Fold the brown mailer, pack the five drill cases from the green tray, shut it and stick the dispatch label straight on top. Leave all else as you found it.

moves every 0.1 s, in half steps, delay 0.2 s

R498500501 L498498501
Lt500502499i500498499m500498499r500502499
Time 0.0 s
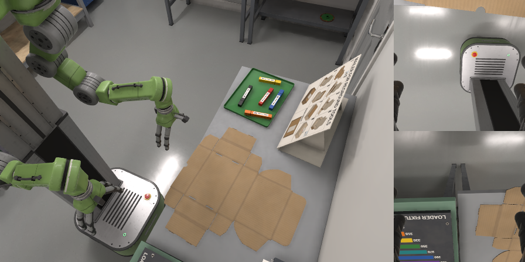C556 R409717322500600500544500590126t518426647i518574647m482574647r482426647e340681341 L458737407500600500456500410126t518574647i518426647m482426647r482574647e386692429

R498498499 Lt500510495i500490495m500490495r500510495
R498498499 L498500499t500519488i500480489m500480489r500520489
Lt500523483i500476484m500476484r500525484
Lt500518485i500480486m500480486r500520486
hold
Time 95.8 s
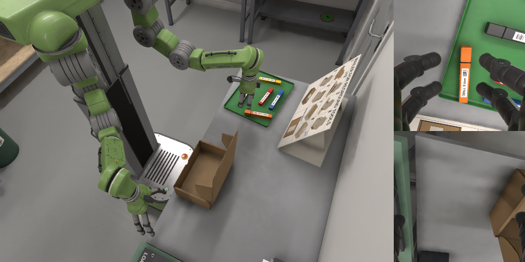C556 R445742327523597495521500598126t519426647i518574647m482574647r482426647e402707398 L538751453500600500529500596039t519528647i518472647m482473647r482528647e469707484

Lt500499500i500501500
L519516499t500498500i500502500m500502500r500498500
L551544495t500492498i500511497m500511497r500489497
L566566493t500497500i500502500m500503500r500497500
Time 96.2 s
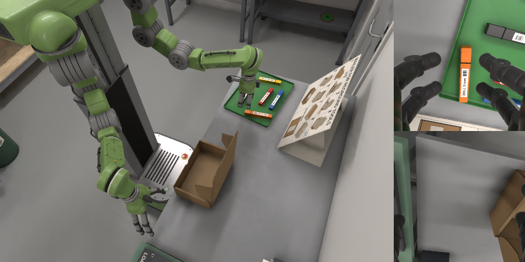C556 R444742327524597495521500598126t519426647i518574647m482574647r482426647e401707398 L537751453500600500529500596039t519528647i518473647m482473647r482528647e469707485

L564578495t500494498i500508498m500507498r500493498
L547578496t500502500i500497501m500497501r500503501
L527574499t500501501i500498501m500498501r500502501
L510554501t500498501i500502501m500502501r500498501
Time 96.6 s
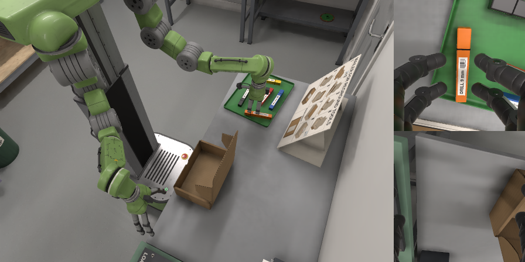C556 R444742327524597495521500598126t519426647i518574647m482574647r482426647e401707398 L549763452499600500529500596028t519523646i518478646m482478646r482522646e479707482

L501528502t500497501r500497501
Lt500495500r500496500
Lt500495500i500505500m500504500r500496500
L498500499t500495500i500504500m500504500r500495500
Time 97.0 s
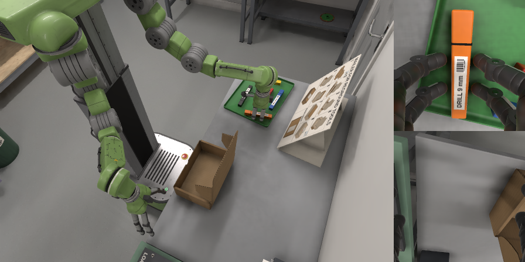C556 R444742327524597495521500598126t519426647i518574647m482574647r482426647e401707398 L553775452499600500529500596025t519521647i518480646m482479646r482521646e482708481

Lt500495500i500504500m500504500r500495500
Lt499500500i500501500m500504500r500495500
L498492501t500499500m500501500r500499500
L498480501t500490496i500514495m500513495r500487495
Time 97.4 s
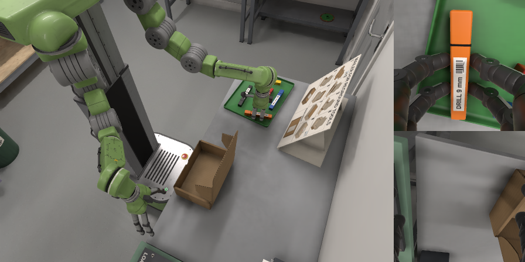C556 R444742327524597495521500598126t519426647i518574647m482574647r482426647e401707398 L553775451500600500529500596017t519516647i518484647m482483646r482517647e481709481

L488454497t500481491i500525488m500524488r500476488
L474422491t500477488i500532483m500531483r500469483
L449414480500504500500
L428426468500506500500
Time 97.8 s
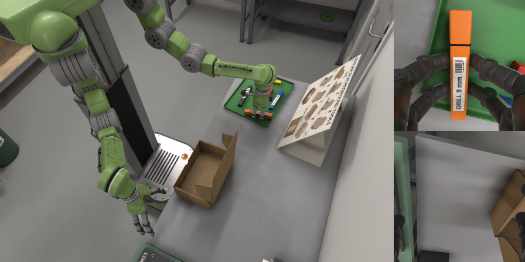C556 R444742327524597495521500598126t519426647i518574647m482574647r482426647e401707398 L552770451500600500529500596014t518515646i518485646m482485646r482515646e480708481

L410446457501508502500
L404460449501508502500t500479490
L403474445499508502500
L404484441499508502500
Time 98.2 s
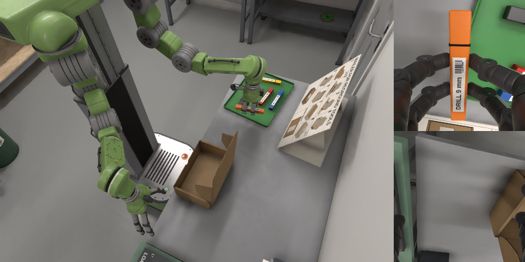C556 R444742327524597495521500598126t519426647i518574647m482574647r482426647e401707398 L539755445501600500532500595013t518514646i518485646m482485646r482514646e471707481

L405488437499508504500
L408492434499508504500e470498490
L412496428499508502500e475500485
L413498422499508502500e482498476
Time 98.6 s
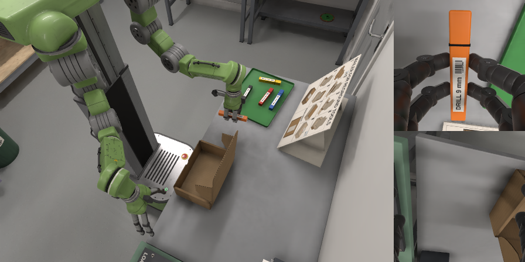C556 R444742327524597495521500598126t519426647i518574647m482574647r482426647e401707398 L519751432501600500538500593013t518514646i518485646m482485646r482514646e460707481

L419500418499508502500
L424502415499508502500
L434500409
L443500404
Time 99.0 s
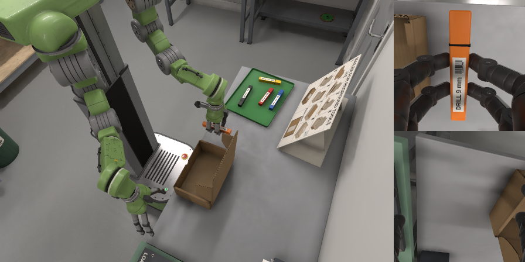C556 R444742327524597495521500598126t519426647i518574647m482574647r482426647e401707398 L503751419501600500542499591013t518514646i518485646m482485646r482514646e456706476

L449500399
L451500398
L456500397
L461502394
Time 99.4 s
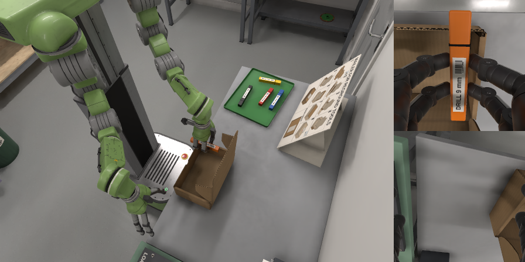C556 R444742327524597495521500598126t519426647i518574647m482574647r482426647e401707398 L489751396501600501544499590013t518514646i518485646m482485646r482514646e456703464

L472504399
L486504405
L498502433
L500498471
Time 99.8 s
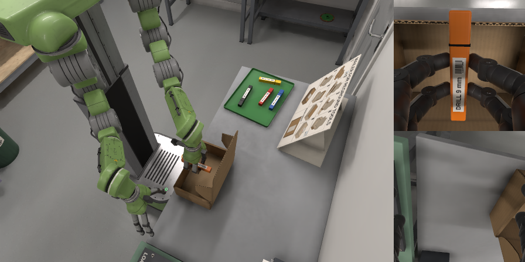C556 R444742327524597495521500598126t519426647i518574647m482574647r482426647e401707398 L481752374500600501544499590013t518514646i518485646m482485646r482514646e457695447

hold
hold
hold
hold
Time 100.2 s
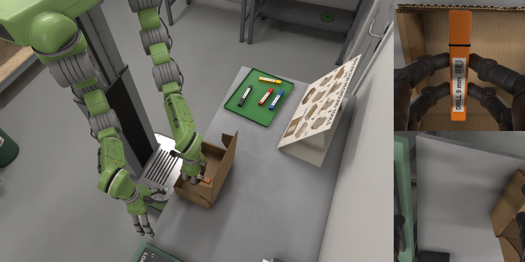C556 R444742327524597495521500598126t519426647i518574647m482574647r482426647e401707398 L481753365500600501545499590013t518514646i518485646m482485646r482514646e458691439

L502500501
hold
hold
hold
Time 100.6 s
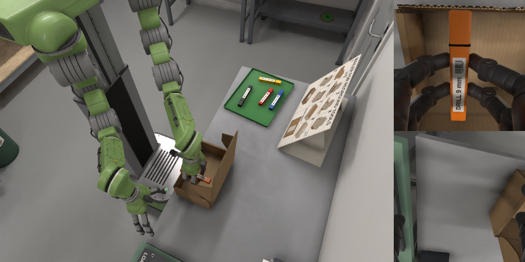C556 R444742327524597495521500598126t519426647i518574647m482574647r482426647e401707398 L481753365500600500544500590013t518514646i518485646m482485646r482514646e458691439

L501502504
L509528498
L518556495
L514574494i500531482r500471485
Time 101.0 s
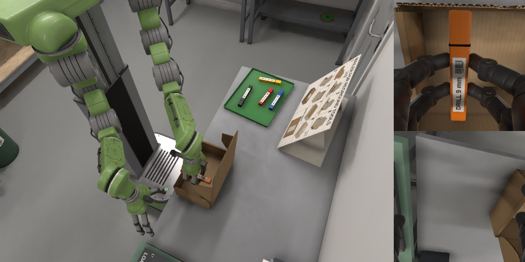C556 R444742327524597495521500598126t519426647i518574647m482574647r482426647e401707398 L481753365500600500544500590013t518514646i518485646m482485646r482514646e458691439

L507578498
L499568502
L499552504t500484493i500524488m500523489r500478490
L497528503t500494498i500509497m500508497r500492497
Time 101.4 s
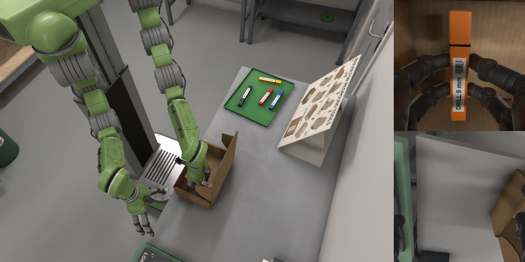C556 R444742327524597495521500598126t519426647i518574647m482574647r482426647e401707398 L484768364500600501544499590012t518514646i518485646m482485646r482514646e460692436

L498510501t500501500i500499500m500499500r500501500
L499500502t500501500i500499500m500499500r500501500
Lt500502500i500498500m500499500r500501500
Li500498500m500498500r500502500
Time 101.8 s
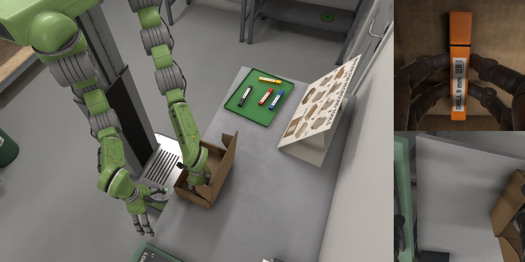C556 R444742327524597495521500598126t519426647i518574647m482574647r482426647e401707398 L484775364500600500544500590015t518515646i518484646m482484646r482515646e460692435

Lt500503500i500497500m500497500r500503500
hold
Lr500502500
Lt500502500i500499500m500499500r500502500
Li500499500m500499500
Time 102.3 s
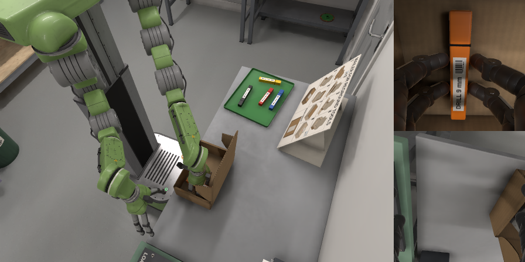C556 R444742327524597495521500598126t519426647i518574647m482574647r482426647e401707398 L484775364500600500544500590022t518519646i518480646m482481646r482519646e460692435

hold
L499496502t500501500i500499500
L499476502m500499500
L497448503e495506511
L492420512e492512521
L489404524
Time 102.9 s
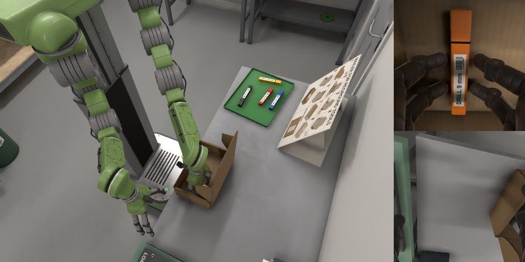C556 R444742327524597495521500598126t519426647i518574647m482574647r482426647e401707398 L484772363500600500544500590026t518521646i518479646m482479646r482521646e460692435

L492416554
L497442586
L512470607
L526486611
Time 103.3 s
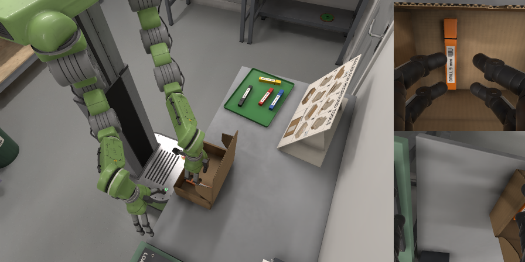C556 R444742327524597495521500598126t519426647i518574647m482574647r482426647e401706398 L483755371501600499545501590026t518521646i518479646m482479646r482521646e458696443

L536496611
L541500609
L545502608
L547502608
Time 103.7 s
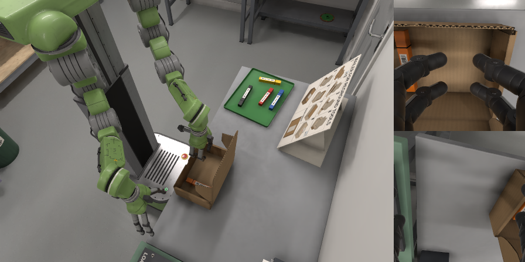C556 R444742327524597495521500598126t519426647i518574647m482574647r482426647e401706398 L488752393501600498544501590026t518521646i518479646m482479646r482521646e456703461

L552500607
L555500604
L557502603
L559504601t500503500i500497500m500497500r500504500
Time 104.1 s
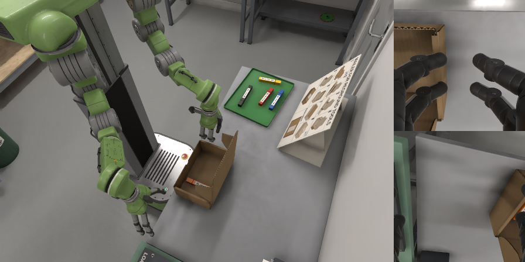C556 R444742327524597495521500598126t519426647i518574647m482574647r482426647e401706398 L499752415500600499545501590026t518521646i518479646m482479646r482521646e455707475

L562502600502498501500t500507500i500493500m500493500r500507500
L562502600502496499500t500506500e508510525
L562502598502496499500e511512522
Re501502498 L562504598e516510517
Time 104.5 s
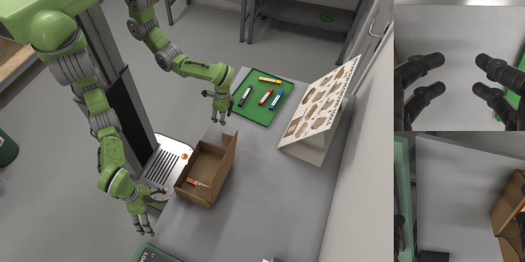C556 R444742327524597495521500598126t519426647i518574647m482574647r482426647e401706398 L511752436500600499544501590034t518526647i518475646m482475646r482525646e455708484

L567500597502496499500
L567502595
L565502595501496498500
L565504595
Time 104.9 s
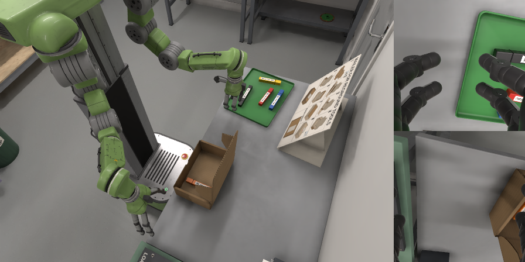C556 R444742327524597495521500598126t519426647i518574647m482574647r482426647e402707398 L525753456500600500541500591039t518528647i518472646m482472646r482528646e458710488

L567502595500496500500
L568502593502496501500
L568502593502496499500
L570502594
